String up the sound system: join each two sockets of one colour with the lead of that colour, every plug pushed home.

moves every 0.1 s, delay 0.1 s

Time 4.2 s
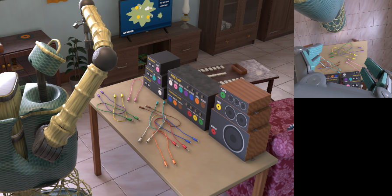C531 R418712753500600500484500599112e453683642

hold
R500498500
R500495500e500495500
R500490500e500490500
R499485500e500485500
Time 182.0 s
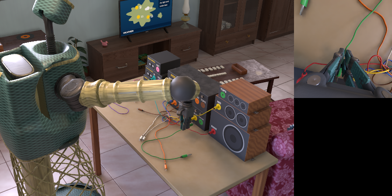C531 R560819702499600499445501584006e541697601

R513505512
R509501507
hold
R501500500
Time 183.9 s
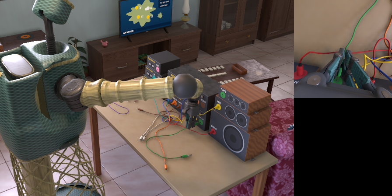C531 R568821709499600500450500587006e544700611

R509500506
R510500507
R511499508
R511499508
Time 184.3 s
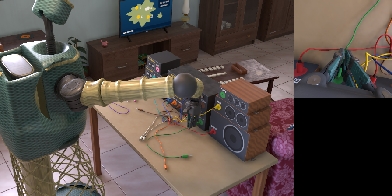C531 R571821711499600499450500587006e544701613

R514499509
R511500507
hold
hold
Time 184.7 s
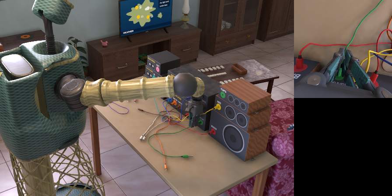C531 R574821712498600499450500587006e545701615

R502500502
R500499501501500498524
R499499500
hold
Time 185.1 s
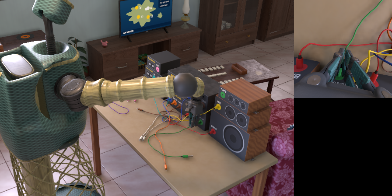C531 R573821712499600499450500587006e545701615

hold
R499498500
R497488497
R493476492500501500500
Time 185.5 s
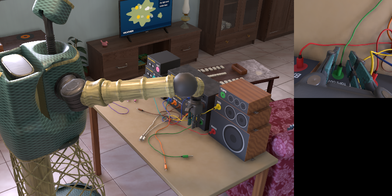C531 R573821712500600500450500587030e544701615

R487468480500503500500
R481467468500506500500
R478475457500509501500
R477487449499511501500
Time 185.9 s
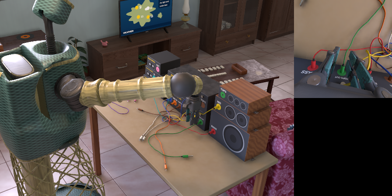C531 R568809704500600500455500589030e540694602

R478497447499513500500
R480503451499513500500e479513446
R486503469500508501500e486512466
R494502487e494505487
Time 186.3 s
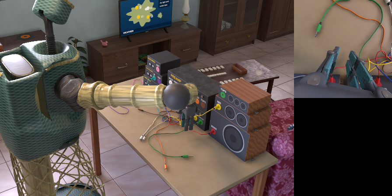C531 R559806682501600500471500596030e532696578

Re499500498
hold
R499499500499500500500
hold
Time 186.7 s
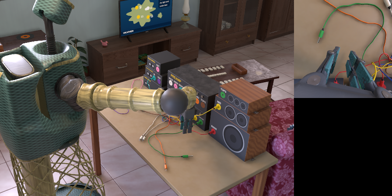C531 R558806679500600501473499596030e530698574

R500501499
R497502494500502500500
R494503486500503500500
R493504482500504500500
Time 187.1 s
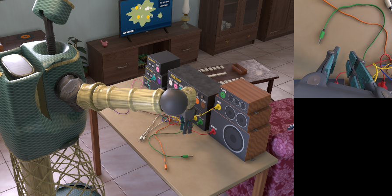C531 R558807678499600500475500597030e529698573

R492505482500504500500
R492505483500504500500
R492505481500505500500
R488512469500507500500
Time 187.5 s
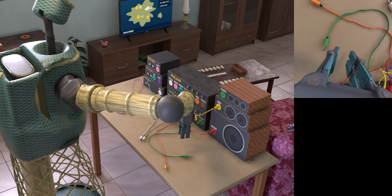C531 R555809670500600500480500598030e525702565

R484520458499507500500
R484525459500505500500
R487527469
R492523482499501500500
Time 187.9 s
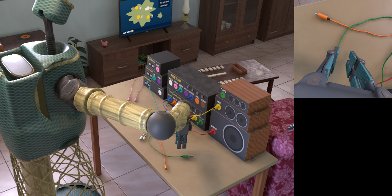C531 R549817654500600501489499599030e515713549

R496517492
R498510498
R499505499
hold
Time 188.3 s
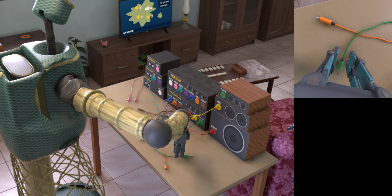C531 R547825649500600500490500600030e513717546

hold
hold
hold
R499499501
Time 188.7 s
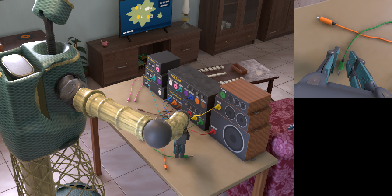C531 R547825649500600500490500600030e513717546

R499501501500500500488
R498505503
R497509504
R497511503500501500500
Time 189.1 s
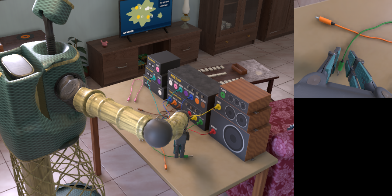C531 R547826649500600500490500600019e514716546

R498511501
R500507501
R500504500
hold
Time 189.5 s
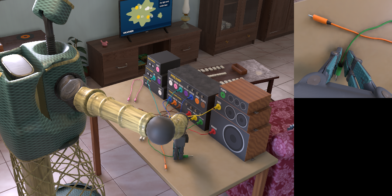C531 R546831650499600500491500600018e516715549

hold
hold
hold
R500501501500500500482
hold
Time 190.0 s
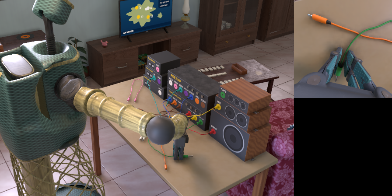C531 R546831650500600500491500600018e516716549

hold
R500500500
hold
hold
R500492500500499500500e496503495
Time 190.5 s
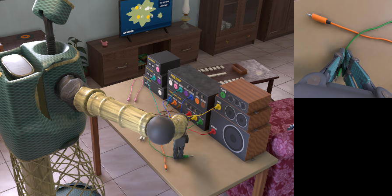C531 R546831650500600500491500600005e516715549

R500477501500498500500e491504490
R501460502500496500500e487503486
R504447504499494500500e488500487
R508440506499492500500
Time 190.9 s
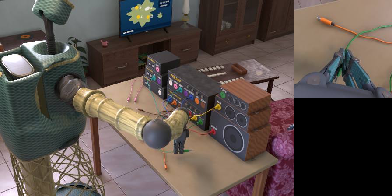C531 R547819650500600501487499599005e512717545

R512439508499490501500
R516440510500489501500
R519440513500489500500
R523442515499489500500
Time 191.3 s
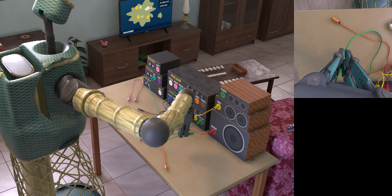C531 R553793654500600501472499596005e510714543

R527444517499488500500
R530447520500488500500
R533450522500489500500
R536455523500491500500
